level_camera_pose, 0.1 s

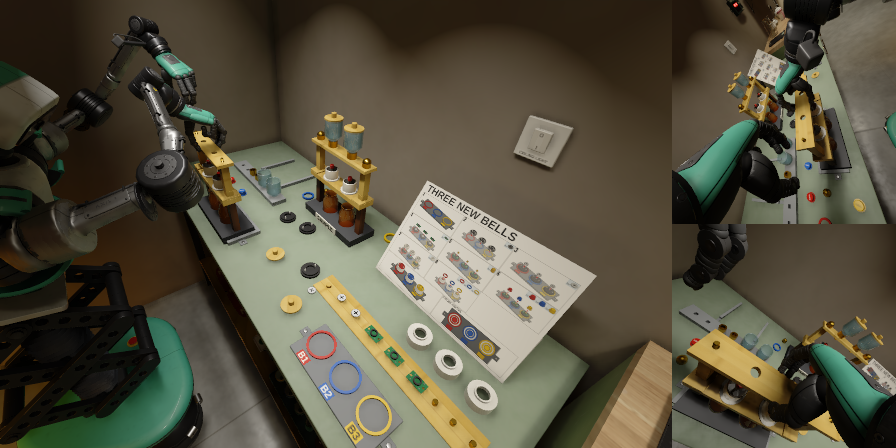R -371 403 868, 4 100 3, 80 -5 59, 43, tips 15 17 124, 24 75 126, 6 75 125, -10 42 56, -22 41 51. L -484 323 1011, 2 100 0, -87 2 50, 43, tips 15 -18 125, 24 -76 125, 7 -76 126, -10 -40 66, -22 -39 59. Base. Camera 1443, 3 62 78, 100 -4 0
R407601467504600503580495559043t500500500i500500500m500500500r500500500l500500500 L379581503502600500413502550043t500500500i500500500m500500500r500500500l500500500 B500500500

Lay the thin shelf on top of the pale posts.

R407601467504600503580495559029t499500500i500499500m500499500l501499500
